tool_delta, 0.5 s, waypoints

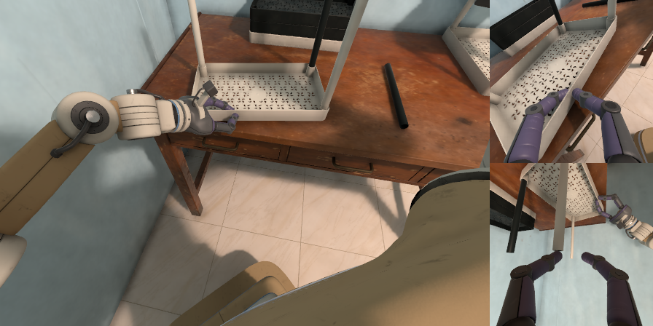R 183 112 407, -69 54 48, -57 1 -82, 30, tips 0 -23 145, 0 24 146. L -32 376 413, 61 51 61, 54 29 -79, 1, tips 0 9 145, 0 -9 146. Camera 404, 0 82 58, 100 0 0

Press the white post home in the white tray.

R550458486514519444505t500496502i500501500 L500499501500500500499t500494498i500512494
